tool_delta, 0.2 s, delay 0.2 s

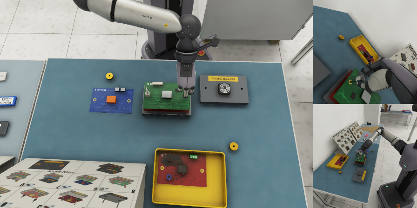R 70 655 305, 0 100 0, -5 0 -100, 7, tips 12 29 105, 20 48 106, 5 49 105, -8 36 47. Base. Camera 775, -4 93 36, 100 5 0

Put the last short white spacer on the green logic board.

R500500507500500500493t501513496i498492497m500495498r500500500 B500500500
